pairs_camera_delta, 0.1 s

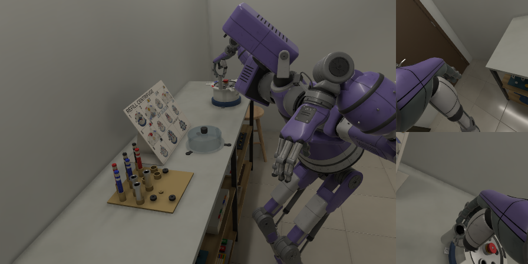R 128 -330 1732, 7 89 44, -84 -18 51, 22, tips 15 27 124, 24 64 125, 6 64 125, -10 42 56. L 219 70 692, 7 89 45, 75 -35 56, 96, tips 15 12 123, 21 -106 124, 4 -106 125, -13 -107 122. Base. Camera 731, -7 -89 -45

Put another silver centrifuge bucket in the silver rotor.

R: position x=+23 y=-26 z=+41 rotation rx=+1.2 ry=+5.7 rz=+3.0 grip=-15 thumb thumb_x=+2 thumb_y=+22 thumb_z=-7 index index_x=-2 index_y=-11 index_z=-3 middle middle_x=+0 middle_y=-11 middle_z=-4 ring ring_x=+0 ring_y=+0 ring_z=+0 | base forward=+0 left=+0 turn_left=+0.0
